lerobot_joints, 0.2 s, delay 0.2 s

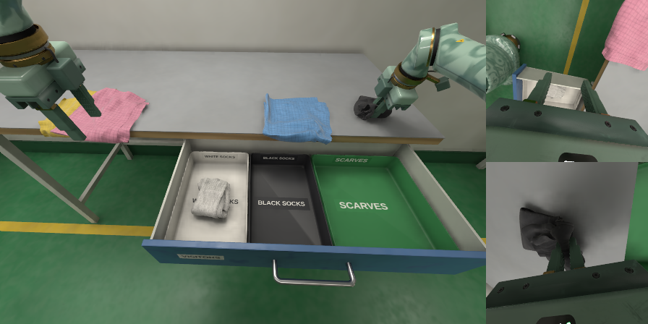R joints 113 31 -99 32 -106 84 68, 774 -404 165, 29 1 -96, -96 3 -29, 11. L joints 113 55 -69 103 146 -139 10, 559 301 286, 9 -1 -100, 100 -1 9, 55. Torso joints 125. Base. Head 0 48. Camera 251 0 516, 67 0 -74, 0 -100 0
{"right_j1.pos": 113.1, "right_j2.pos": 31.5, "right_j3.pos": -99.3, "right_j4.pos": 32.2, "right_j5.pos": -105.6, "right_j6.pos": 83.9, "right_j7.pos": 67.8, "right_grip.pos": 10, "left_j1.pos": 112.9, "left_j2.pos": 55.3, "left_j3.pos": -69.2, "left_j4.pos": 102.6, "left_j5.pos": 146.0, "left_j6.pos": -138.8, "left_j7.pos": 10.3, "left_grip.pos": 50, "t1.pos": 125.5, "forward.pos": 0.0, "left.pos": 0.0, "turn_left.pos": 0.0, "pan.pos": 0.0, "tilt.pos": 48.1}

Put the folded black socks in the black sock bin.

{"right_j1.pos": 113.9, "right_j2.pos": 32.0, "right_j3.pos": -99.4, "right_j4.pos": 33.4, "right_j5.pos": -105.9, "right_j6.pos": 84.0, "right_j7.pos": 68.5, "right_grip.pos": 5, "left_j1.pos": 113.0, "left_j2.pos": 55.3, "left_j3.pos": -69.2, "left_j4.pos": 102.6, "left_j5.pos": 146.0, "left_j6.pos": -138.9, "left_j7.pos": 10.3, "left_grip.pos": 50, "t1.pos": 125.2, "forward.pos": 0.2, "left.pos": 0.3, "turn_left.pos": 0.0, "pan.pos": 0.0, "tilt.pos": 48.0}
